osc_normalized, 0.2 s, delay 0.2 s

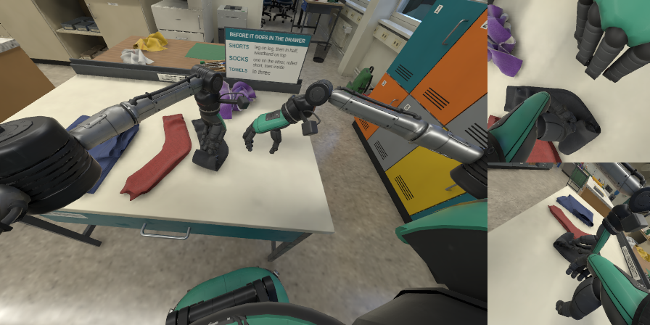R 478 -202 850, -1 0 -100, 46 89 -1, 54, tips 15 12 125, 21 81 125, 4 81 125, -13 82 122, -27 83 110. L 537 -53 816, -47 40 -79, -61 50 61, 0, tips 15 -40 125, 22 -53 126, 7 -48 124, -13 -48 121, -28 -50 109. Base. Head -17 41. Camera 162 -25 1227, 58 -22 -79, -29 -96 6

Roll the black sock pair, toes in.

[0.000, 0.000, 0.000, 0.000, 0.000, 0.000, -0.11, 0.000, 0.000, 0.000, 0.000, 0.000, 0.000, 0.000, 0.000, 0.000, 0.000, 0.000, 0.000, 0.000, 0.000, 0.000, 0.000, 0.000, 0.000, 0.000, 0.000, 0.000, 0.54, -0.005, 0.061, 0.009, 0.001, -0.045, 0.000, -0.007, -0.042, 0.002, 0.011, 0.001, -0.013, 0.010, -0.005, 0.000, 0.000, 0.000, 0.000, 0.000, 0.000]
